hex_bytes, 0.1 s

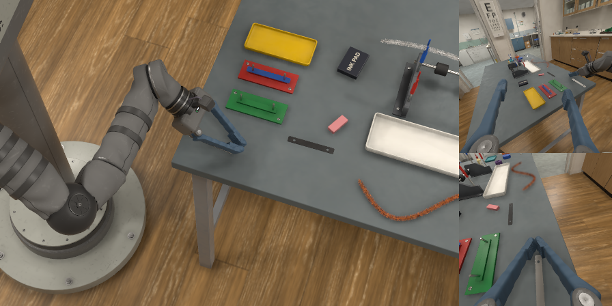R 30 1431 776, 73 62 -28, -36 0 -93, 0. L -57 1214 1200, 70 24 -67, -71 33 -62, 124. Camera 2265, 1 88 47, 100 -1 0

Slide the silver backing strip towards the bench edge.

7D98058297D07EC828FF1800800800800800800000
